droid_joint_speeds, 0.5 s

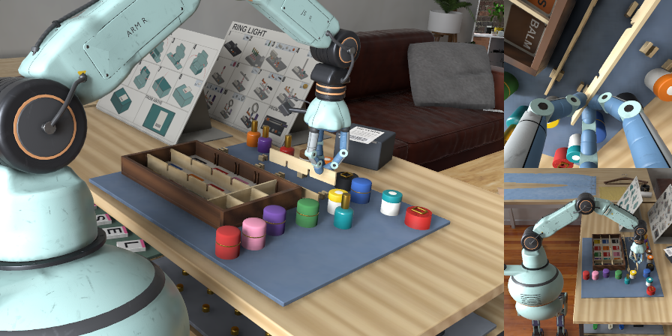R joints 87 50 71 12 57 -8, 5 -629 74, 0 -1 -100, 7 -100 1, 0, tips 0 -9 146, 5 5 145, -5 5 145. Torso joints 188. Base. Camera -789 271 518, 70 -62 -36, -64 -76 6

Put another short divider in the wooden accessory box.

[-0.13, -0.29, 0.36, 0.00, -0.08, -0.99, 0.85, 0.000, 0.000, 0.000, 0.000, 0.000, 0.000, 0.000, 0.000, 0.000, 0.000, 0.000, 0.000, 0.000]
